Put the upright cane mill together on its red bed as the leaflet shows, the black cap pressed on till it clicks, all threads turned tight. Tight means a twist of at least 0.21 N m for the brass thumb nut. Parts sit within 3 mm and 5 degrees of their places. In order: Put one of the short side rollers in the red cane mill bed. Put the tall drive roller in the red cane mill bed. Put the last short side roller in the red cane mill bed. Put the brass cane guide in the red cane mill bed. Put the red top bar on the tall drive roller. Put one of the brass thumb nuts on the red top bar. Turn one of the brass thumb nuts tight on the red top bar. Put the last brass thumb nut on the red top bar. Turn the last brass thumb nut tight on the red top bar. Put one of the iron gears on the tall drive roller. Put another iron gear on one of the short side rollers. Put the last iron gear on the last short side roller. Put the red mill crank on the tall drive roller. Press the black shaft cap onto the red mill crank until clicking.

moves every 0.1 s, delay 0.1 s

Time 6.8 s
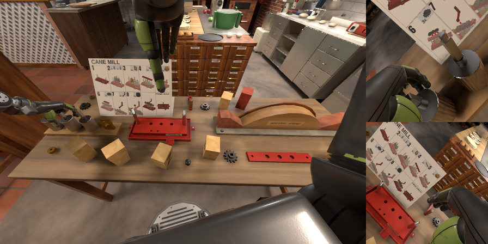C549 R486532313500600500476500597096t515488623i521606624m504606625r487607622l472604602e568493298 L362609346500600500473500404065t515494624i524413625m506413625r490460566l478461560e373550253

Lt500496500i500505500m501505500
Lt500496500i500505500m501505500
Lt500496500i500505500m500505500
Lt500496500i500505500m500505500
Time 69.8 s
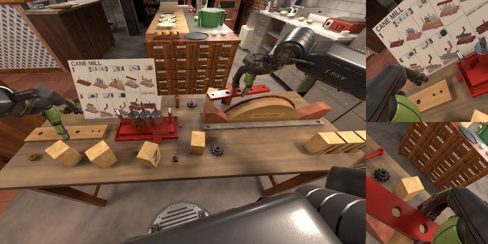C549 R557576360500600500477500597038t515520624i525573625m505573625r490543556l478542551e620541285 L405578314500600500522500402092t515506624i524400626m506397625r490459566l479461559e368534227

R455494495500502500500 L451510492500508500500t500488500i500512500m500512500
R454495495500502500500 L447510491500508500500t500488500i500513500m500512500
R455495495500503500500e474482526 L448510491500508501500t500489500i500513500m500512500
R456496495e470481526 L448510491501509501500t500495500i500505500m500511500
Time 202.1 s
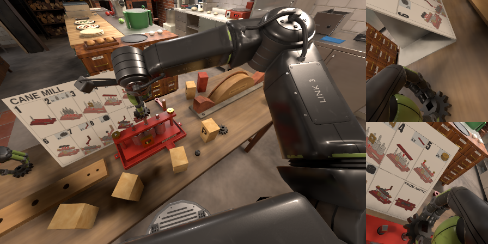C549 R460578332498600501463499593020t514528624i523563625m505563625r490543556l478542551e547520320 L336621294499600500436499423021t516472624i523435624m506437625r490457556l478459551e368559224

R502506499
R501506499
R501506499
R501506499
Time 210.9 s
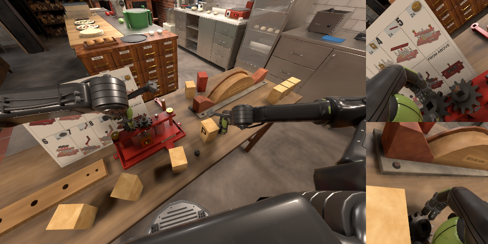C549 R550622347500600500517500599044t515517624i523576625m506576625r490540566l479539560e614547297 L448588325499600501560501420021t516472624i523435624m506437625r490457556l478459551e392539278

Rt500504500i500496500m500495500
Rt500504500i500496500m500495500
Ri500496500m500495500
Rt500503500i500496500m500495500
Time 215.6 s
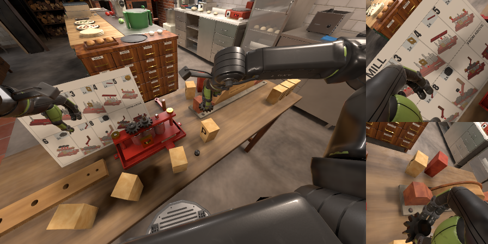C549 R520580344501600500502500600021t516529624i524564625m506564625r490543556l478542551e598525306 L408577315500600499525499403038t515480624i524427625m506427625r490460566l478461559e368542231

R449498494500493501500e457490519
R449497495501492501500e456492517
R450498495500492500500e456495515
R450498495500493501500e455496512
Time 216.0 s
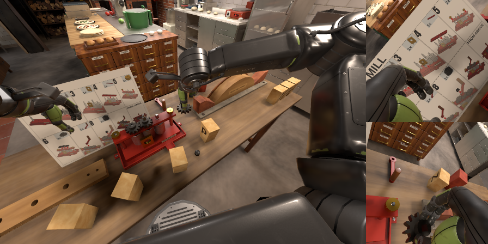C549 R497580342501600500491500600021t516529624i524564625m506564625r490543556l478542551e579521315 L408577314500600499525499403038t515480624i524427625m506427625r490460566l478461559e368542231

R450499495500493501500e455498509
R451499495501493501500e456499506
R459502495501494501500
R475509497500496500500
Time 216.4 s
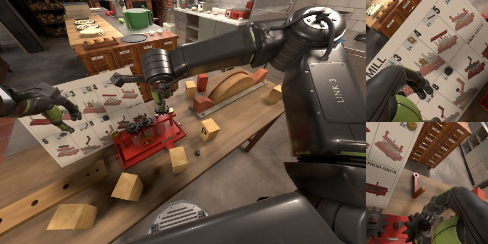C549 R475581340500600500481500598021t516529624i524564625m506564625r490543556l478542551e559519319 L408578314500600499525499403038t515480624i524427625m506427625r490460566l478461559e368542231

R489511499500498500500
R498505500
R501499499
hold
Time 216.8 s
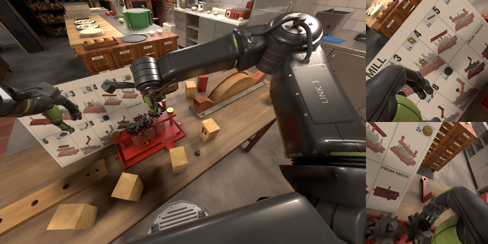C549 R470584340501600500478500598021t516529624i524564625m506564625r490543556l478542551e552522321 L408577314500600499525499403038t515480624i524427625m506427625r490460566l478461559e368542231

hold
hold
hold
L502499499
L503499499
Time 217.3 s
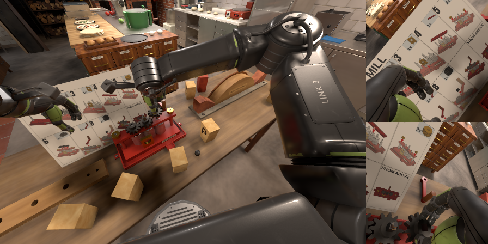C549 R470584340500600500478500598021t516529624i524564625m506564625r490543556l478542551e552521321 L408577314500600499525499403038t515480624i524427625m506427625r490460566l478461559e368542231

hold
hold
hold
R503502501501498501500t500516495
R505505501502497502500
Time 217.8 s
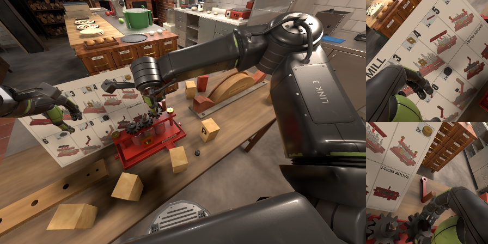C549 R470584340500600500478500598021t516529624i524564625m506564625r490543556l478542551e552521321 L408578314500600499525499403038t515480624i524427625m506427625r490460566l478461559e368542231

R504506500
R502504500
R501504500500499500500
R501503499
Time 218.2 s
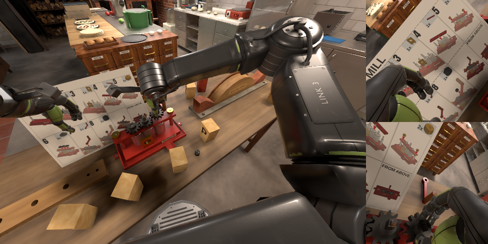C549 R471587340499600501475498597020t515529624i524564625m506564625r490543556l478542551e554523321 L408577314500600499525499403038t515480624i524427625m506427625r490460566l478461559e368542231

hold
hold
hold
R501502499
R501504499500500501500
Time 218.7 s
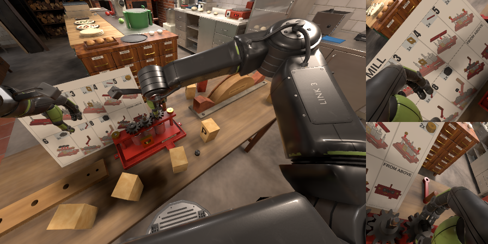C549 R471588340499600501475498597021t515529624i524564625m506564625r490543556l478542551e554524322 L408578314500600499525499403038t515480624i524427625m506427625r490460566l478461559e368542231

R501505499
R502505500
R501505499
R501505499
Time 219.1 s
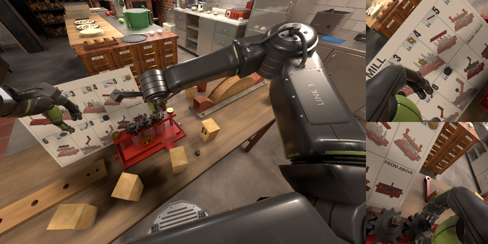C549 R471591340498600501475498597021t515529624i524564625m506564625r490543556l478542551e554525322 L408578314500600499525499403038t515480624i524427625m506427625r490460566l478461559e368542231

hold
hold
hold
R501501499t501508498i499495499m500496499
Rt500501500i500500501m500499500
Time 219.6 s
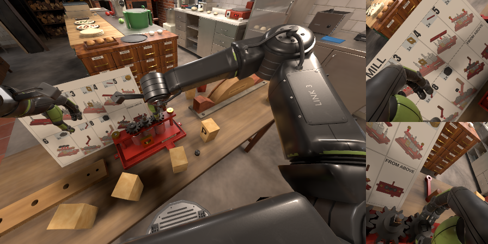C549 R471592340498600501475498597020t515529624i524564625m506564625r490543556l478542551e554526323 L408578314500600499525499403038t515480624i524427625m506427625r490460566l478461559e368542231

Rt500498500i500502500m500502500
Rt500496500i500504500m500504500
Rt500492500i500508499m500508500r500499502l500499501
Rt500491501i500509500m500509500r500498506l501498505
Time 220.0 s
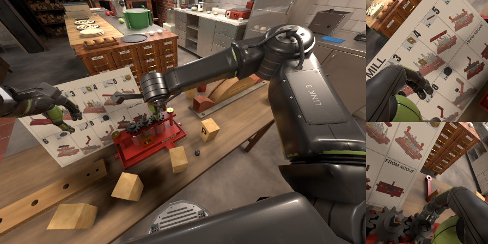C549 R471592340498600501475498597025t515527624i524566625m506566625r490543556l478542551e554526323 L408578314500600499525499403038t515480624i524427625m506427625r490460566l478461559e368542231

Rt500491501i500507500m500508500r500499504l501499504
Ri500502500r500499503l501498504
R506496499t501495500m501503500r500499505l501499504
R512487500t501499500i500499500m501501500
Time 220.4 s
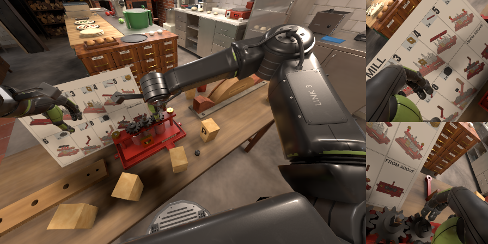C549 R471593340498600501475498597042t515518625i524575625m506575625r490541560l478540555e554526323 L408578314500600499525499403038t515480624i524427625m506427625r490460566l478461559e368542231

R525483502t500505499r500500504l500500503
R541485503t500512499i500497500m500496500r500501500l500501500
R551488503t500503500i500499500m499499500r500500501l500500501
R555489504499500499500t501507499i499495499m499496499r500500499l500501499
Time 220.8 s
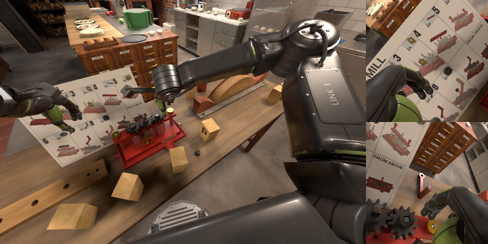C549 R481587341498600502475498597038t515522624i524573625m507576625r490540565l479539559e565524321 L408578314500600499525499403038t515480624i524427625m506427625r490460566l478461559e368542231

R555490504t500496500i500501500m500499500r500500501l500500501
R553490504r500500501e550501477
R553491504500501499500
R554490504t500498501
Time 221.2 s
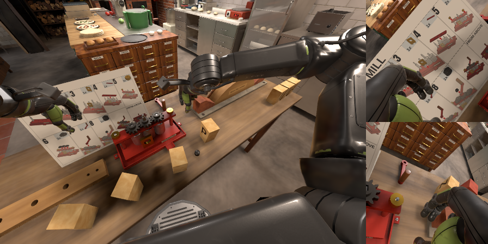C549 R505583344499600501475499597035t515522624i524572625m506573625r490540566l478539559e589525312 L408577314500600499525499403038t515480624i524427625m506427625r490460566l478461559e368542231

R554490504
R553490504499500499500
R548491504
R539493503
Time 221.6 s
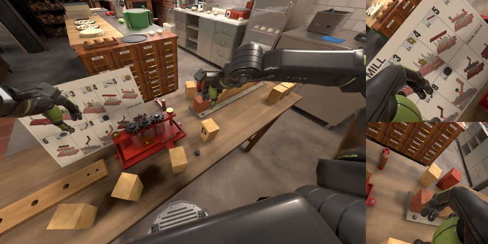C549 R528579346499600501476499597038t515520625i524573625m507573625r490540566l478539559e609531299 L408577314500600499525499403038t515480624i524427625m506427625r490460566l478461559e368542231

R526495502
R511497500
hold
hold
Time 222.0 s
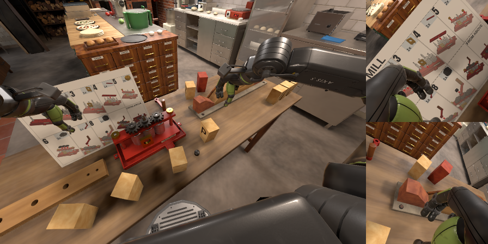C549 R540577347500600500475500597038t515520625i524573625m507573625r490540566l478539559e616536291 L408577315500600499525499403038t515480624i524427625m506427625r490460566l478461559e367542231

hold
hold
R500499499
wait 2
B501498500
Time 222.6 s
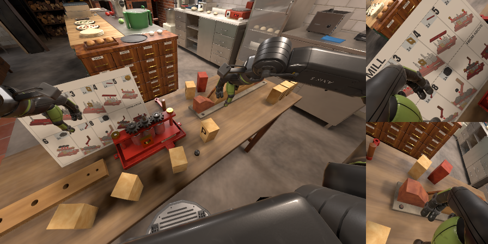C549 R540577347500600500476500597038t515520625i524573625m507573625r490540566l478539559e616535292 L408577315500600499525499403038t515480624i524427625m506427625r490460566l478461559e367542231

B504490501
B508480503
L504498502 B512469504
B516460505
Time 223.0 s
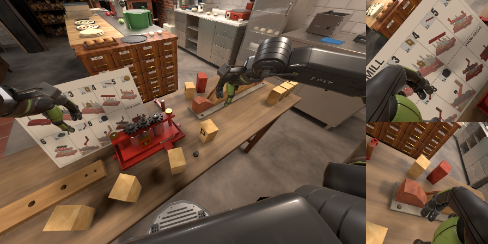C549 R540576347501600501476499597038t515520625i524573625m507573625r490540566l478539559e618535293 L408578315501600500525500403038t515480624i524427625m506427625r490460566l478461559e369542233

R503501502 B519452506
B521447507
B523442508
B525440508
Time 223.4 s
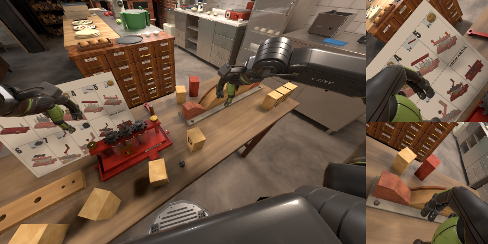C549 R540577347500600500476500597038t515520625i524573625m507573625r490540566l478539559e616536292 L408577315500600499525500403038t515480624i524427625m506427625r490460566l478461559e368542232

B525440508
B524440508
B522443508
B520449507
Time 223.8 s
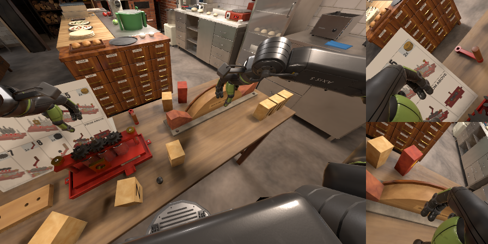C549 R539577347500600500476500597038t515520625i524573625m507573625r490540566l478539559e616535291 L408577315500600499525499403038t515480624i524427625m506427625r490460566l478461559e367542231

B518455506
B515463505
B511473503
B507483502
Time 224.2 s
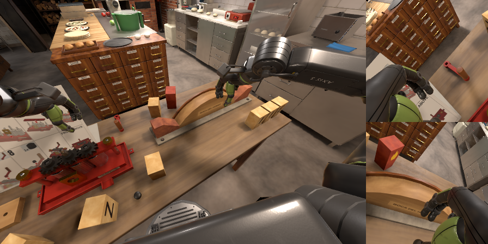C549 R539577347500600500476500597038t515520625i524573625m507573625r490540566l478539559e615535291 L408577314500600499525499403038t515480624i524427625m506427625r490460566l478461559e366542230

hold
hold
hold
hold
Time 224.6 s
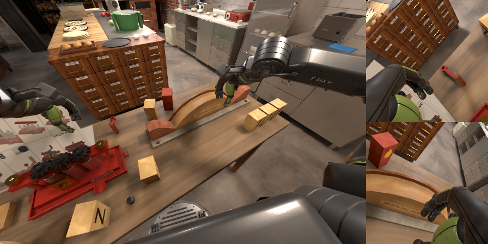C549 R539577347500600500476500597038t515520625i524573625m507573625r490540566l478539559e615535291 L407577314500600499525499403038t515480624i524427625m506427625r490460566l478461559e367542230

hold
hold
hold
hold
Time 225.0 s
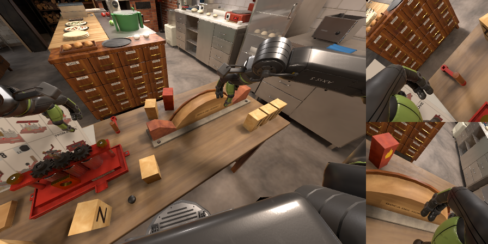C549 R539577347500600500476500597038t515520625i524573625m507573625r490540566l478539559e616535292 L408577315500600499525499403038t515480624i524427625m506427625r490460566l478461559e367542231

hold
Lt500501500i500498500
Lt500508501i500491502m500495501r500501505l501501501
Lt500519502i499483502m499484502r499499525l502503513
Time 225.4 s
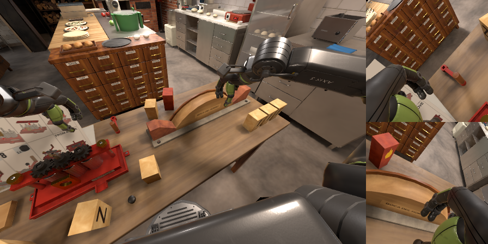C549 R539577347500600500476500597038t515520625i524573625m507573625r490540566l478539559e616535292 L408577315500600499525499403038t515480624i524426625m506427625r490460566l478461559e368542231

Lt500527499i498474499m498475501r498474550l499491538
Lt500524498i498477497m498475500r497443549l493459546
Li498486497m499482498r499442528l492435527
Lr499459505l492448505
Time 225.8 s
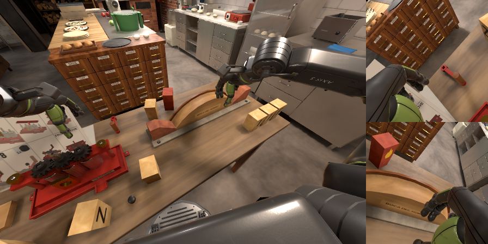C549 R539577347500600500476500597038t515520625i524573625m507573625r490540566l478539559e616535292 L408577315500600499525499403091t515506625i522399626m505402627r488436617l477451599e367542231

Lr500481498l500477495
Lr500492498l501491496
L501500502500496500500t500486501i500512501m500512500r500509499l502506503
L502503507500488500500t500483501m500513500
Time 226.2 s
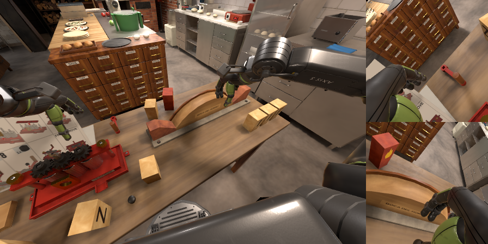C549 R539577347500600500476500597038t515520625i524573625m507573625r490540566l478539559e616535292 L408577315500600499525499403096t515512623i521394624m504393625r487394622l472399604e368542231

L502505511500483500500t500485501i500513500m500512500r500511500l500510504
L502505512500482500500t500487500i500511500m500512500r500511500l500512502
L502505512500482500500t500486500i500513500m500512500r500512500l500513501
L502505512500481500500t500486500i500512500m500512500r500511500l500510500
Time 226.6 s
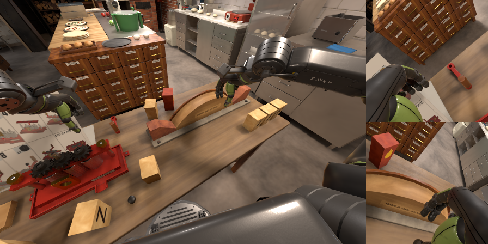C549 R539577347500600500476500597038t515520625i524573625m507573625r490540566l478539559e616535292 L408579319501600499546499411068t515493624i521411625m504409625r487408622l473412610e369540240

L502504512500481501500t500489500i500512500m500512500r500512500l499509499
L503504511500482501500t500493500i500510500m500512500r500512500l500504500
L502505511500482500500t500499500i500505500m500505500r500505500l500504500e512494525
L502505511500481500500t500498500i500503500m500504500r500505500e513494525
